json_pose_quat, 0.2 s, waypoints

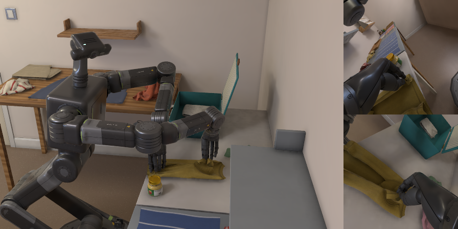R 576 0 72, 0 -32 -95, -14 94 -32, 0, tips 12 52 119, 20 55 125, 4 59 127, -13 50 122, -28 52 109. L 356 -62 37, 0 -20 -98, -6 98 -20, 0, tips 14 -42 124, 23 -53 127, 2 -50 125, -12 -47 121, -28 -49 110. Base. Camera 636 -1375 951, -13 89 -44, 99 15 0
{"right": {"position": [0.576, 0.000, 0.072], "rotation": [0.011, 0.070, -0.984, 0.163], "gripper": 0.000, "thumb": [0.012, 0.052, 0.119], "index": [0.020, 0.055, 0.125], "middle": [0.004, 0.059, 0.127], "ring": [-0.013, 0.050, 0.122], "little": [-0.028, 0.052, 0.109]}, "left": {"position": [0.356, -0.062, 0.037], "rotation": [0.002, 0.032, -0.995, 0.098], "gripper": 0.000, "thumb": [0.014, -0.042, 0.124], "index": [0.023, -0.053, 0.127], "middle": [0.002, -0.050, 0.125], "ring": [-0.012, -0.047, 0.121], "little": [-0.028, -0.049, 0.110]}, "base": [0.000, 0.000, 0.000]}

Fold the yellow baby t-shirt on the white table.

{"right": {"position": [0.575, 0.026, 0.042], "rotation": [0.023, 0.108, -0.968, 0.227], "thumb": [0.019, 0.075, 0.105], "index": [0.020, 0.035, 0.115], "middle": [0.005, 0.043, 0.119]}, "left": {"position": [0.356, -0.047, 0.026], "rotation": [0.005, 0.031, -0.988, 0.154], "thumb": [0.021, -0.081, 0.101], "index": [0.018, -0.027, 0.113], "middle": [0.005, -0.040, 0.119], "ring": [-0.012, -0.048, 0.121]}}
